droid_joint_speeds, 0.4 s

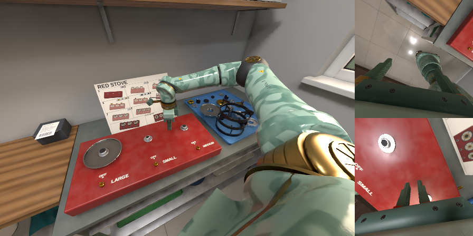R joints 110 54 -117 99 -109 87 -36, 486 -309 115, 0 1 -100, 81 -59 -1, 19. L joints 157 72 -131 121 153 -119 85, 357 354 294, 0 0 -100, 0 -100 0, 110. Torso joints 347. Base. Head -41 40. Camera 127 -55 534, 58 -50 -64, -65 -76 0

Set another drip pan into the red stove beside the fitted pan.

[0.04, 0.40, -0.06, -0.26, -0.03, 0.07, -0.23, 0.83, 0.00, 0.00, 0.00, 0.00, 0.00, 0.00, 0.00, 0.00, 0.000, 0.000, 0.000, 0.000, 0.00, 0.00]
